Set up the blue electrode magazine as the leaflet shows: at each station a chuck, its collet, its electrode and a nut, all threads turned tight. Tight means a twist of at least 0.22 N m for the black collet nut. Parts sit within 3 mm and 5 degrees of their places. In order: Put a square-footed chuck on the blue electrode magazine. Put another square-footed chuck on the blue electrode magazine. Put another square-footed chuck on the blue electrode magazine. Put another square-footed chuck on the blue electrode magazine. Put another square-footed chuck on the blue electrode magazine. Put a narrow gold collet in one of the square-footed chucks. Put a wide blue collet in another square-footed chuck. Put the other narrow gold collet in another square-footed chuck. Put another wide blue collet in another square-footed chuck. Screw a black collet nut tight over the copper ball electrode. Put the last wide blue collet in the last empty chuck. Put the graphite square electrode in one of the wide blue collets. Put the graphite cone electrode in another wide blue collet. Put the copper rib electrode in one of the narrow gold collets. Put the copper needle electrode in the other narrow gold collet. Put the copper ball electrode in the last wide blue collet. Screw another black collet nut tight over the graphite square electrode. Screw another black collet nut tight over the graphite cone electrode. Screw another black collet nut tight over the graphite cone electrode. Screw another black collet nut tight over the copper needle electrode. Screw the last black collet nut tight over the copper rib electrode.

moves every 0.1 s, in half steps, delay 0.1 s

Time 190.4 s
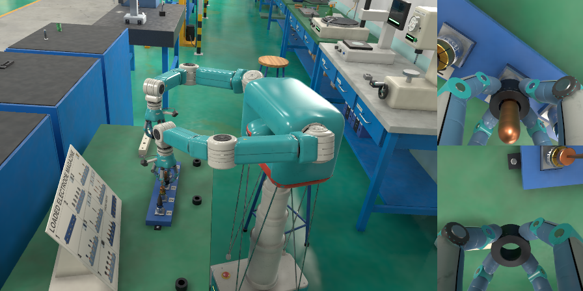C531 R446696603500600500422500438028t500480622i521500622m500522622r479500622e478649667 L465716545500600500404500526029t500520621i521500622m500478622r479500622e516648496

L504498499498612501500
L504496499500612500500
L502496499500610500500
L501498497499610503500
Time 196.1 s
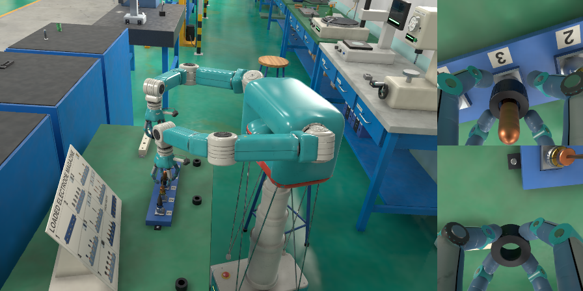C531 R446696603500600500422500438028t500480622i521500622m500522622r479500622e478649667 L465716545501600500546500411047t500530623i530500623m500470623r470500622e516646496

Lt500487495i480500492m500520492r519500493
Lt500496500i496500500m500504500r504500500
Lt500498501i499500502m500497501r499500501
L502498499500508500500t500498500i493500499m500508498r508500498
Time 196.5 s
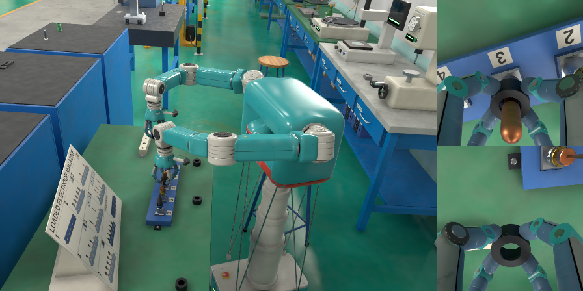C531 R446696603500600500422500438028t500480622i521500622m500522622r479500622e478649667 L465716545501600500546500411032t500522621i522500621m500477621r478500621e516646496

L502500499500546500500t500485492i475500486m500527485r526500486
L502500499500586500500t500474483i462500471m500540471r538500472
L502500499500606500500t500478486i465500475m500535475r534500476
L502498499499612503500m500535475r534500476
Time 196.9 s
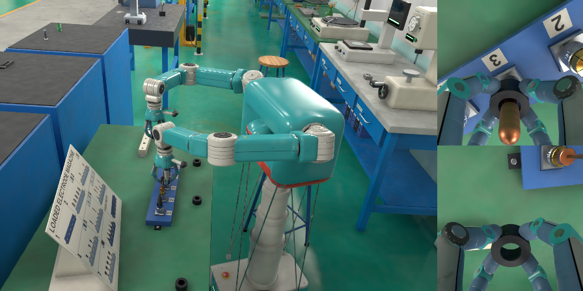C531 R446696603500600500422500438028t500480622i521500622m500522622r479500622e478649667 L465716545501600500514500401029t500520621i521500621m500478622r479500621e516646496

L502498499499612503500t500477485i464500472m500537472r536500473
L502498499498612501500t500476484i463500471m500538470r537500471
L502498499498612501500
L504496499498612501500
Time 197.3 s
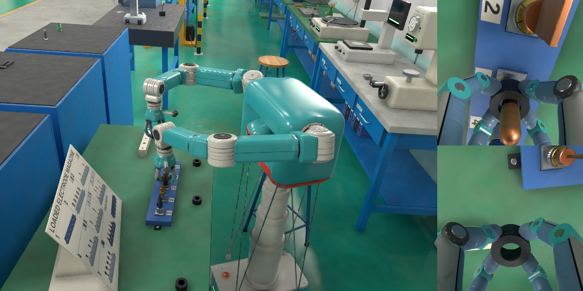C531 R446696603500600500422500438028t500480622i521500622m500522622r479500622e478649667 L465716545501600500437500423028t500520620i521500621m500478621r479500621e516647496

L504496499498612501500
L502498499498612501500
L502498499500612500500
L504498499500612500500
